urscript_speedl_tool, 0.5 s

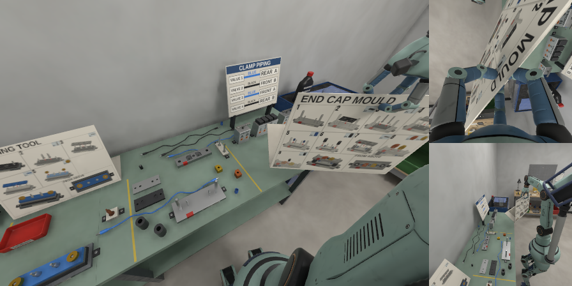R 430 197 337, 2 99 10, 9 -10 99, 0, tips 0 -14 133, 5 1 133, -5 1 133. Base. Head -15 45. Camera 673, 0 71 71, 100 0 0

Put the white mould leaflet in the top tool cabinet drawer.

speedl(in_tool([0.000, 0.000, 0.000, 0.00, 0.00, 0.00]), a=5)
rq_move(236)
set_thumb([0.000, 0.000, 0.000])
set_index([0.000, 0.000, 0.000])
set_middle([0.000, 0.000, 0.000])
set_base([0.013, -0.097, 0.022])
set_head([0.00, 0.00])
